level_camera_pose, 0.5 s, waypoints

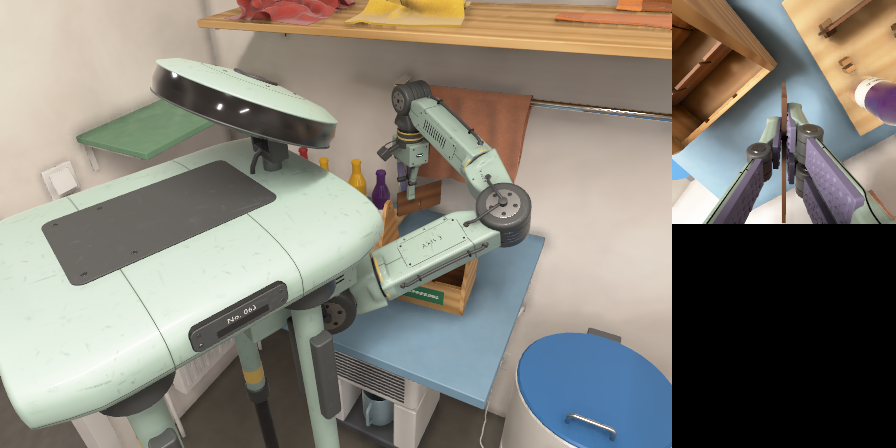R 145 624 1058, 0 100 0, -41 0 91, 3. Base. Camera 817, -4 56 83, 100 6 0
R536656514500600500459500591003 B500500500

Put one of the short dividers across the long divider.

R541658494500600500428500569000 B499500500
